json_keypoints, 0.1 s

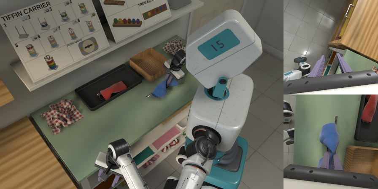R 380 -290 841, 27 -3 -96, 88 -41 25, 10. L 367 431 926, 22 12 -97, 96 15 24, 51. Base. Camera 51 764 1942, 29 -61 -74, -90 -43 0
{"right": {"points": [348.6, -286.5, 957.0, 367.3, -283.9, 837.5, 393.7, -296.3, 845.2]}, "left": {"points": [340.1, 416.6, 1042.6, 400.7, 436.7, 934.9, 332.5, 426.2, 918.0]}, "base": [0.0, 0.0, 0.000]}

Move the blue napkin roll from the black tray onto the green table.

{"right": {"points": [353.3, -290.9, 950.7, 373.8, -288.3, 831.7, 398.2, -299.8, 838.9]}, "left": {"points": [340.1, 416.7, 1042.5, 400.7, 436.8, 934.8, 332.5, 426.2, 917.9]}}
